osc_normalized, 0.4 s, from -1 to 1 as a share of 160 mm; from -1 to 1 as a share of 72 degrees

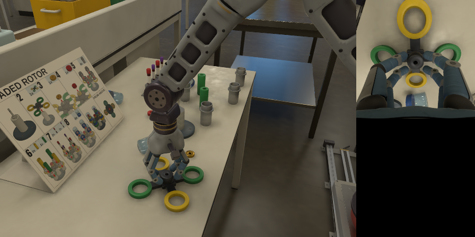R 822 -45 35, 0 0 -100, 78 63 0, 32, tips 18 -24 147, 18 24 147, -18 24 147, -18 -24 147. Base. Camera 595 547 601, 26 -81 -52, -95 -31 0

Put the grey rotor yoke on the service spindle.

[-0.003, -0.001, -0.009, 0.000, 0.000, 0.000, 0.72, 0.000, 0.045, 0.000, 0.000, -0.040, 0.000, 0.000, -0.040, 0.000, 0.000, 0.039, 0.000, 0.000, 0.000, 0.000]
